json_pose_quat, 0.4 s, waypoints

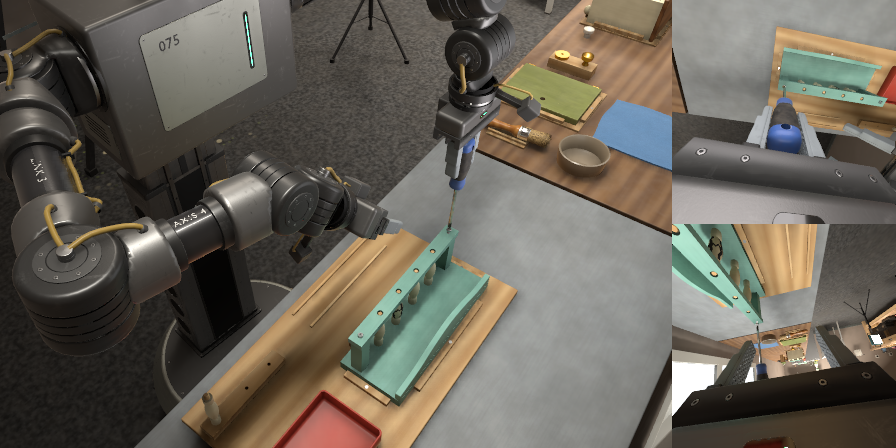R 429 58 235, -9 70 -71, -99 -13 0, 84. L 489 202 288, 1 0 -100, 6 -100 0, 33. Base. Camera 860 -433 925, -49 47 -74, 71 71 -2
{"right": {"position": [0.429, 0.058, 0.235], "rotation": [0.251, -0.697, 0.608, 0.285], "gripper": 0.084}, "left": {"position": [0.489, 0.202, 0.288], "rotation": [0.001, 0.999, 0.032, 0.003], "gripper": 0.033}, "base": [0.000, 0.000, 0.000]}

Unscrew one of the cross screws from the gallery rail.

{"right": {"position": [0.429, 0.058, 0.234], "rotation": [0.250, -0.697, 0.609, 0.285]}, "left": {"position": [0.490, 0.203, 0.288], "rotation": [-0.001, 0.918, -0.396, 0.004], "gripper": 0.000}}
